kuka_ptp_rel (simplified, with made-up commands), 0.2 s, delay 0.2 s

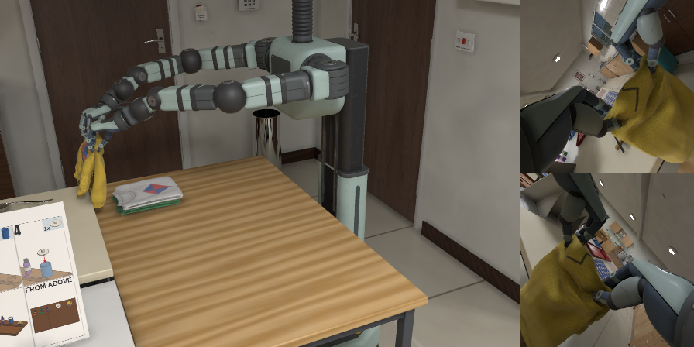R joints 83 39 94 65 24 -1 -96, 727 -187 248, 38 22 -90, 79 43 44, 4, tips 15 28 105, 18 45 106, 3 42 105, -10 38 102. L joints 87 -1 86 48 26 25 -75, 725 -83 249, 40 -14 -91, -85 31 -42, 3, tips 14 -27 105, 18 -43 106, 4 -43 107, -10 -39 102. Torso joints 791. Base. Camera 849 1540 832, -35 -84 -41, -92 39 -3

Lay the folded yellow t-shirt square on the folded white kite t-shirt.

R: PTP_REL {A1 -1.02, A2 2.23, A3 -0.28, A4 3.89, A5 -1.11, A6 1.60, A7 0.39}
R: GRIP(0.0)
L: PTP_REL {A1 -0.41, A2 1.65, A3 -0.50, A4 4.65, A5 -0.08, A6 2.81, A7 1.35}
L: GRIP(0.0)
